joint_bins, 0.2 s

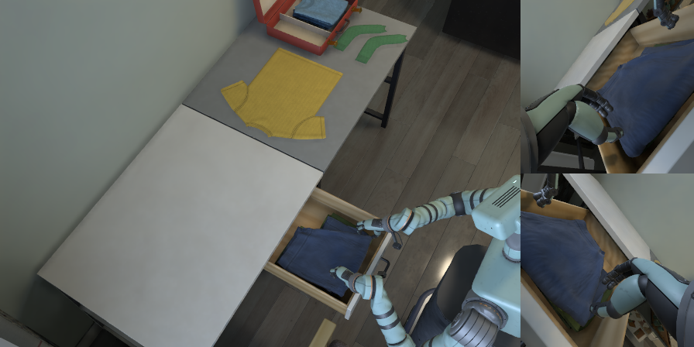R joints 44 15 -40 112 37 -111 81, 505 -7 130, 12 3 -99, 98 18 12, 36, tips 13 15 105, 17 63 105, 3 63 105. L joints 23 19 -7 124 45 -103 45, 505 193 126, 12 -2 -99, -98 17 -12, 30, tips 13 -18 104, 18 -61 106, 3 -61 105. Torso joints 160. Base. Camera 308 843 1955, 32 -41 -86, -85 -53 -6

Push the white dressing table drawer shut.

128 128 129 130 128 127 128 113 128 128 128 128 128 128 128 128 128 128 128 129 130 129 127 129 110 128 128 128 128 128 128 128 128 128 128 128 128 128
